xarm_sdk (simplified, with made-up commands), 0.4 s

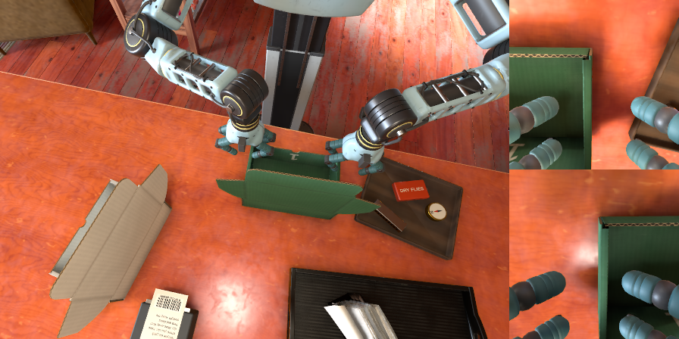R 434 -99 125, 1 0 -100, 0 100 0, 36, tips 19 -26 110, 19 26 110, -19 26 110, -19 -26 110. L 435 160 125, 0 0 -100, 0 100 0, 50, tips 19 34 119, 19 -33 118, -19 -33 118, -19 33 118. Base. Camera 743 -41 744, -39 -4 -92, -15 99 2
right.set_servo_cartesian([434.2, -99.1, 124.6, 179.8, 0.3, 179.8])
right.set_gripper_position(273)
right.move_thumb(18.5, -26.1, 110.3)
right.move_index(18.6, 26.0, 110.3)
right.move_middle(-18.6, 26.0, 110.3)
right.move_ring(-18.6, -25.9, 110.2)
left.set_servo_cartesian([434.6, 160.3, 125.1, -180.0, 0.2, 179.8])
left.set_gripper_position(381)
left.move_thumb(18.6, 33.7, 119.0)
left.move_index(18.6, -32.6, 117.9)
left.move_middle(-18.6, -32.8, 118.0)
left.move_ring(-18.6, 32.9, 118.1)
base.move(0.0, 0.0, 0.0)

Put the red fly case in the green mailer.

right.set_servo_cartesian([434.2, -99.0, 124.6, 179.8, 0.3, 179.8])
right.set_gripper_position(275)
right.move_thumb(18.5, -26.9, 110.4)
right.move_index(18.6, 26.3, 109.9)
right.move_middle(-18.6, 26.8, 110.4)
right.move_ring(-18.6, -26.6, 110.2)
left.set_gripper_position(850)
left.move_thumb(18.6, 66.2, 130.7)
left.move_index(18.6, -66.4, 131.1)
left.move_middle(-18.6, -66.2, 131.3)
left.move_ring(-18.6, 65.7, 131.3)
base.move(-0.1, -0.1, 0.0)
